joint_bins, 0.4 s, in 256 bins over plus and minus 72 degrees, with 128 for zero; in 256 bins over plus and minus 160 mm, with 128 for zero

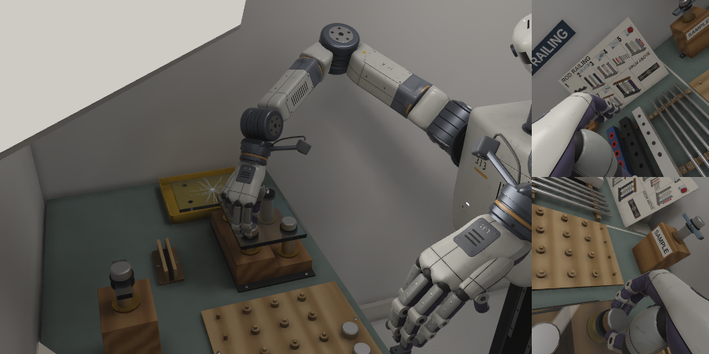R joints 127 54 -135 105 119 -36 -18, 549 -219 925, 0 0 -100, 63 78 0, 26, tips 14 26 124, 24 67 125, 6 67 125, -10 42 56, -22 42 51. L joints 107 68 -63 116 87 -101 46, 459 305 1135, 0 0 -100, -100 0 0, 96, tips 15 12 123, 21 -106 124, 4 -106 125, -13 -107 122, -28 -104 102. Torso joints 593. Base. Camera 798 692 1596, -26 -83 -50, -96 30 0

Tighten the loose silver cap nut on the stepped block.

141 118 113 141 75 131 223 30 128 124 130 128 129 129 128 129 130 128 128 128 128 128 128 128 128 128 128 128 128 128 255 128 128 128 128 128 128 128 128 128 128 128 128 128 128 128 128 128 128 128
